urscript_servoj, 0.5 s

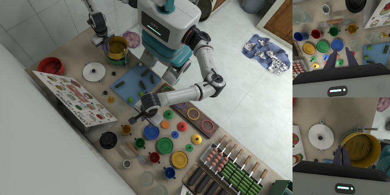R joints 110 49 -98 121 105 -90 -14, 370 -185 120, -1 0 -100, -100 9 1, 5. L joints 109 45 -97 73 -79 100 29, 540 319 178, 0 0 -100, 0 -100 0, 36. Torso joints 278. Base. Camera 750 466 1045, -32 -26 -91, -69 73 4
servoj([1.9234, 0.8557, -1.7073, 2.1113, 1.8407, -1.5682, -0.2445]) # right
rq_move(246) # right
servoj([1.9076, 0.7783, -1.6866, 1.2754, -1.3744, 1.7528, 0.5016]) # left
rq_move(182) # left
set_torso([0.278])
set_base([0.000, 0.000, 0.0000])

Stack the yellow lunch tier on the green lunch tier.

servoj([1.8753, 0.8633, -1.7264, 2.1326, 1.7836, -1.5324, -0.2354]) # right
rq_move(222) # right
servoj([1.9073, 0.7786, -1.6867, 1.2764, -1.3746, 1.7524, 0.5021]) # left
set_base([0.000, 0.000, -0.0002])
